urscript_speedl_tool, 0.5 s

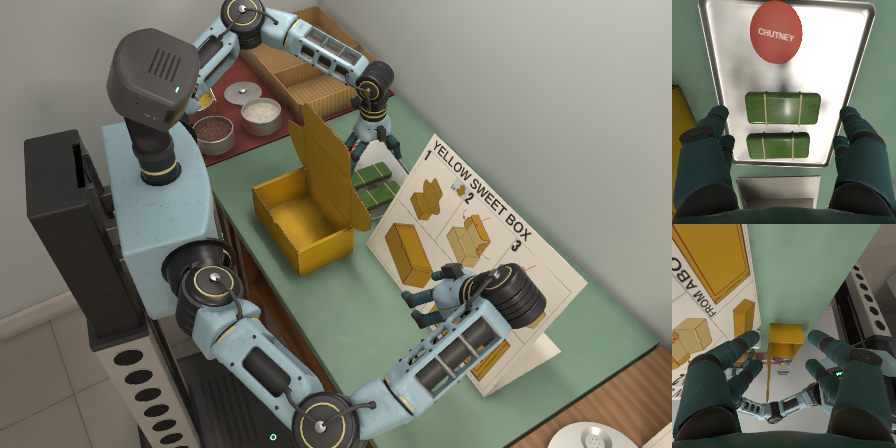R 154 852 576, -38 76 52, -81 0 -59, 50, tips 19 -33 131, 19 33 131, -19 33 131, -19 -33 131. L 81 992 1063, 0 100 0, 89 0 45, 112, tips 19 66 131, 19 -66 131, -19 -66 131, -19 66 131. Base. Camera 1065, 0 76 65, 100 0 0

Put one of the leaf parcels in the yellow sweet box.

speedl(in_tool([0.000, 0.000, 0.000, 0.00, 0.00, 0.00]), a=5) # right
rq_move(141) # right
set_thumb([0.000, 0.000, 0.000]) # right
set_index([0.000, 0.000, 0.000]) # right
set_middle([0.000, 0.000, 0.000]) # right
set_ring([0.000, 0.000, 0.000]) # right
speedl(in_tool([0.003, 0.000, 0.073, 0.00, 0.00, 0.01]), a=5) # left
rq_move(0) # left
set_thumb([0.000, 0.000, 0.000]) # left
set_index([0.000, 0.000, 0.000]) # left
set_middle([0.000, 0.000, 0.000]) # left
set_ring([0.000, 0.000, 0.000]) # left
set_base([0.000, 0.000, 0.000])
